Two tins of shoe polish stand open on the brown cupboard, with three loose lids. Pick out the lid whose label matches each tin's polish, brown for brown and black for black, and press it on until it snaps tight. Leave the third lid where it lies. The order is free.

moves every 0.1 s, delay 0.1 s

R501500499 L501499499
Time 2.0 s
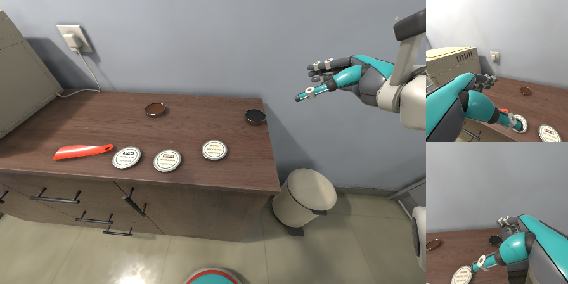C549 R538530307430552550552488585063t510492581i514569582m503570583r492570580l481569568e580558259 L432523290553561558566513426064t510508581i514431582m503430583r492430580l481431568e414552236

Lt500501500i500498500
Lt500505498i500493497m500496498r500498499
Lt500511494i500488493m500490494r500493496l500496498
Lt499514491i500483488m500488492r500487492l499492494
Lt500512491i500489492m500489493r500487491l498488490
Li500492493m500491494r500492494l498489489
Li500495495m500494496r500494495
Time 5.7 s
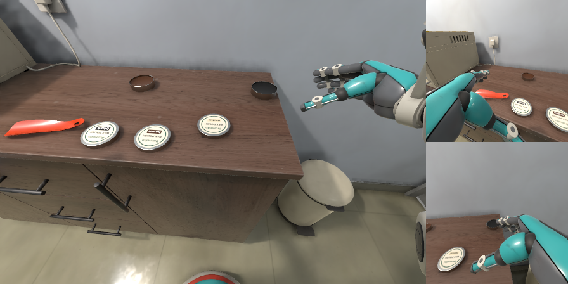C549 R538530301430552550552488585063t510492581i514569582m503570583r492570580l481569568e580558257 L431523284553561558566513426064t510524569i514411571m503412571r492412568l479417554e415555240

L524520522499511502500t500496504i500507504e503509494
L529525529499513502500t500496504i500505502r500505504
L528525530499513502500i501501499l501502502
L529525528499513502500i501497497e503505505
L531526526500512503500i501497497e503503507
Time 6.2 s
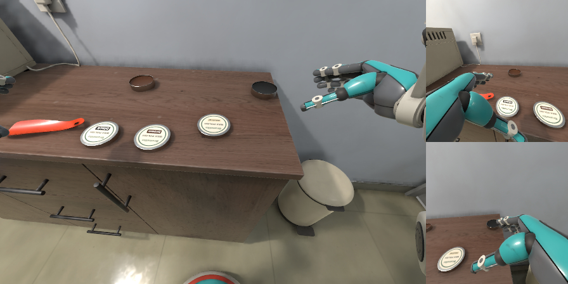C549 R538530301430552550552488585063t510492581i514569582m503570583r492570580l481569568e580558257 L442532295561564548552514416064t510520574i513420577m503418575r492418573l481420558e417558239

L533526523500512502500i500497497
L535527519499511502500
L537528514499511502500
L538528512500512502500
L537527512500512502500
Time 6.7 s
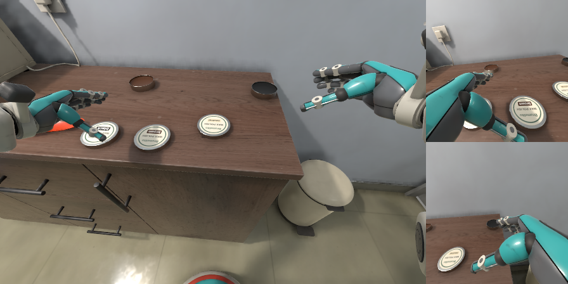C549 R538530301430552550552488585063t510492581i514569582m503570583r492570580l481569568e580558257 L459547307567567533532514406064t510520574i514419576m503418575r492418573l481421559e417558242

L534525513499511502500
L521515508499507502500
L508505502500503501500
hold
hold
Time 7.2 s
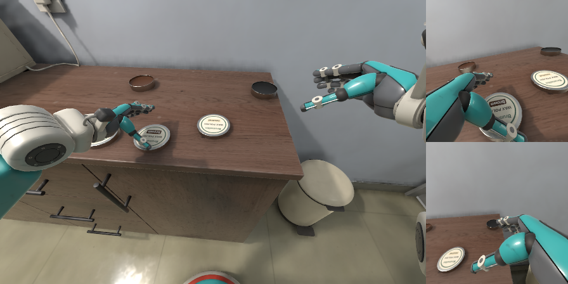C549 R538530301430552550552489585063t510492581i514569582m503570583r492570580l481569568e580558257 L473557311569569522517514402064t510520574i514419576m503418575r492418573l481421559e419559249

hold
hold
hold
L500499498
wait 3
L501513500
L501525501
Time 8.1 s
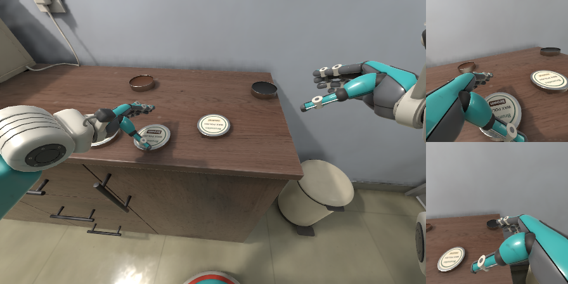C549 R538530301430552550552488585063t510492581i514569582m503570583r492570580l481569568e580558257 L473557311569569522517514402064t510520574i514419576m503418575r492418573l481421559e419559249

L501523501
L501513500
L500505499
hold
hold
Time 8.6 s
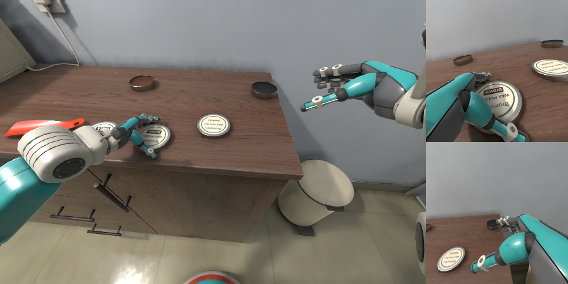C549 R538530301430552550552488585063t510492581i514569582m503570583r492570580l481569568e580558257 L473565312569569522517514402064t511520574i514419576m503418575r492418573l481421559e421563247

hold
L500498497t498495503i500507503m500505503r500505503l501503503
L501497496i500507503
L501497497t499496503m500504503r500505503l500504504
Lt500497502m500504503r500504503l500504504
Lt500498501
